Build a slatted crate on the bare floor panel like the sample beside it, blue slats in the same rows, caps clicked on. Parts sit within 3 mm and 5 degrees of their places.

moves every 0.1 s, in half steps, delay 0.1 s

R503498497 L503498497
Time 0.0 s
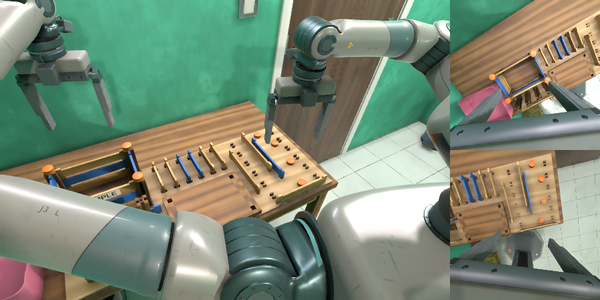C543 R548615387500600500599500513128e630559407 L414598376500600500599500513128e411559296

R504498499 L504496499
R506498500 L506496503 B500500502
R508498500500502500500 L508496509500502500500 B500500504
R513498502 L511498515 B500500506
R517498501500504500500 L515498519500504500500 B500500508
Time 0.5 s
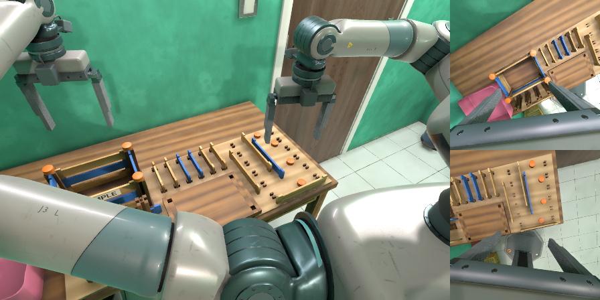C543 R548615387500600500599500514128e629559407 L414598376500600500599500513128e411559295

R521498502500506500500 L519498526500506500500 B500500510
R524500502500506500500 L523496531501506501500 B500500512
R528498504500506500500 L525496536501508501500 B500500513
R531498507500508500500 L530498541501508501500 B500500515
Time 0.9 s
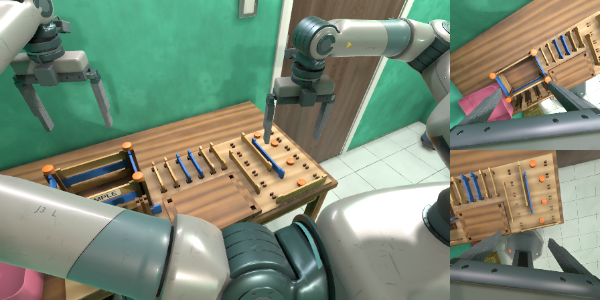C543 R547615386500600500599500514128e628560408 L414598375500600500599500514128e412556294

R534498507500508500500 L531498545500508500500 B500500516
R537498507500510500500 L533498551500508500500 B500500518
R541500509500510500500 L535498555501510499500e518466552 B500500519
R544498509500512500500 L539498560501510499500 B500500521
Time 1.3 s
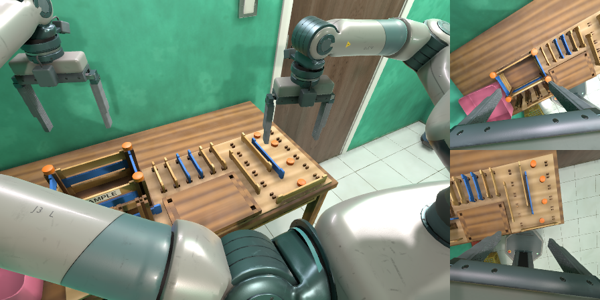C543 R547615386500600500599500514128e627560411 L413598374500600499599500514128e413552292

R546498509500512500500 L541496562501512499500 B500500522
R546498509500512500500 L543496564500512500500 B500500523
R548498510500512500500 L544496568501512501500 B500500523
R551498510500512500500 L545498570501512501500 B500500524
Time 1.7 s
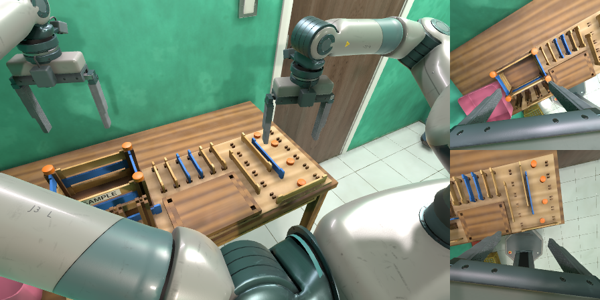C543 R547615386500600500599500514128e626560415 L413598374500600499599500514128e416547290

R552498512500512500500 L545498573501514501500 B500500524
R553498511500514500500 L547498571500514500500e526474572 B500500525
R553498511500514500500 L548498573500514500500e527474573 B500500525
R552498512500514500500 L547498574500514500500e527478576 B500500525
